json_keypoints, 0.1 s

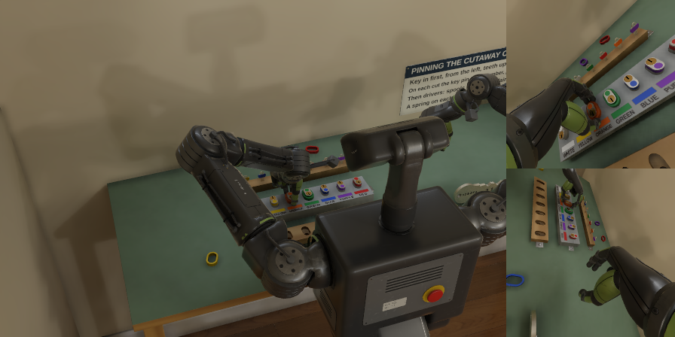R 447 -344 954, 0 0 -100, 58 81 0, 50, tips 15 14 124, 24 79 125, 6 79 125, -10 40 66, -22 39 59. L 490 46 846, 0 0 -100, -100 9 0, 36, tips 14 -21 124, 24 -71 125, 6 -73 126, -10 -43 56, -22 -42 50. Base. Camera -745 488 1998, 75 -20 -63, -29 -96 -4
{"right": {"points": [447.1, -343.5, 1074.1, 426.9, -372.3, 954.1, 467.7, -315.4, 954.0], "thumb": [15.1, 14.4, 124.1], "index": [23.7, 79.3, 125.4], "middle": [6.3, 79.4, 125.4], "ring": [-9.9, 40.4, 66.1], "little": [-21.7, 39.3, 59.3]}, "left": {"points": [489.8, 46.4, 966.0, 461.7, 48.8, 846.0, 517.8, 44.0, 845.9], "thumb": [14.1, -20.7, 124.1], "index": [23.6, -70.8, 125.4], "middle": [5.9, -73.3, 125.6], "ring": [-10.1, -42.7, 55.6], "little": [-21.8, -41.6, 50.4]}, "base": [0.0, 0.0, 0.000]}

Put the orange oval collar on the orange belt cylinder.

{"right": {"points": [447.2, -343.7, 1074.3, 426.8, -372.6, 954.3, 467.9, -315.4, 954.2], "thumb": [15.3, 14.2, 124.5], "index": [23.6, 79.3, 125.4], "ring": [-9.9, 40.5, 65.6], "little": [-21.6, 39.3, 59.3]}, "left": {"points": [489.9, 46.4, 965.5, 458.7, 49.1, 845.6, 520.8, 43.8, 845.5], "thumb": [14.1, -16.7, 124.1], "index": [23.6, -74.7, 125.4], "middle": [5.9, -77.3, 125.6], "ring": [-10.5, -42.1, 55.9], "little": [-21.4, -41.6, 50.4]}}
